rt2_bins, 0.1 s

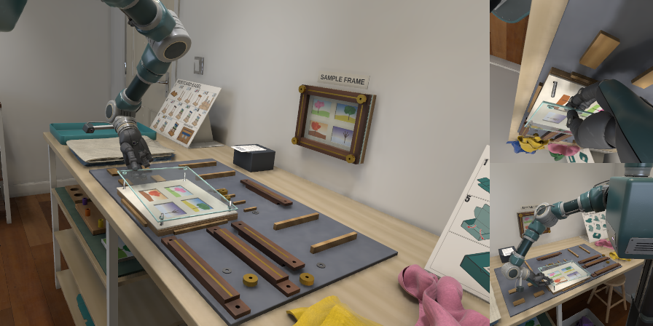R 350 -205 897, -91 -42 1, 10 -23 -97, 3, tips 21 64 112, 24 79 127, 5 85 126, -10 40 66, -21 39 60. Base. Camera -589 -444 1188, 96 -5 -27, -3 -99 10

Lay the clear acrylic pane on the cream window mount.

0 128 128 127 134 123 127 255 128 128 128 128 128 128 128 128 128 128 128 128 128 128 128 128 128 128
